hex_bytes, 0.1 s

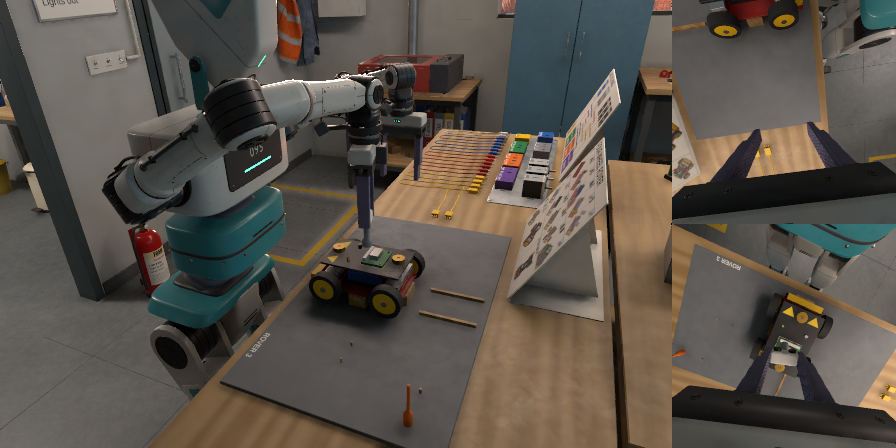R 41 449 901, 0 100 0, 19 0 98, 47. L 150 482 1224, 0 100 0, -90 0 44, 84. Base. Camera 658, -2 46 89, 100 5 0

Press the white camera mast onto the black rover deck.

87B8B67E380F8088F5B69800800800800800800578800800800
